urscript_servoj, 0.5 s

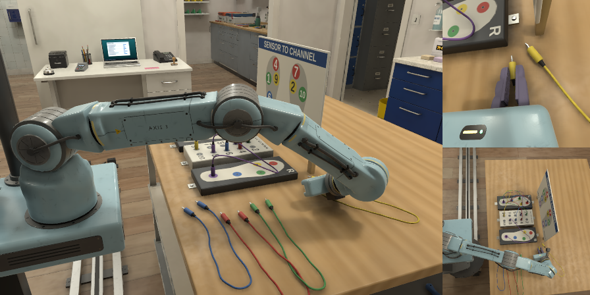R joints 22 76 5 49 12 107 16, 695 -70 14, -8 85 -53, 100 9 0, 11. Torso joints 516. Base. Camera 204 -741 480, 29 87 -41, 95 -32 0
servoj([0.3767, 1.3223, 0.0846, 0.8616, 0.2180, 1.8592, 0.2737])
rq_move(217)
set_torso([0.516])
set_base([0.000, 0.000, 0.0000])

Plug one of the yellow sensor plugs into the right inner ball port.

servoj([0.3509, 1.0325, -0.0131, 1.2122, 0.2908, 1.6186, 0.3448])
rq_move(235)
set_base([0.000, 0.000, -0.0002])
